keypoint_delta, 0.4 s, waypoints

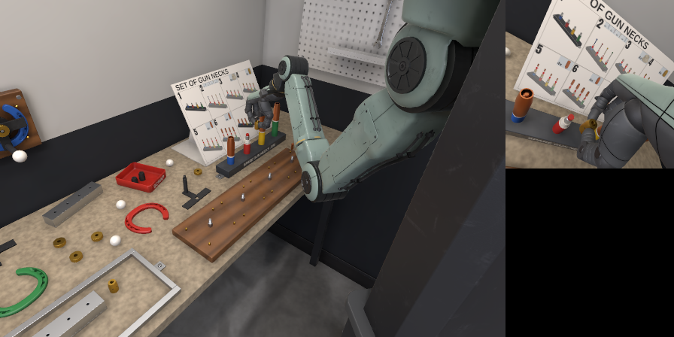R 41 503 980, 0 100 0, -60 0 80, 5, tips 22 38 128, 25 70 131, 8 54 76, -14 51 68. Base. Camera 644, 3 57 82, 100 -5 0

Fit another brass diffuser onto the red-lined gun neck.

R468516500497499506502499496t501506498i501494497m500500500r500500501
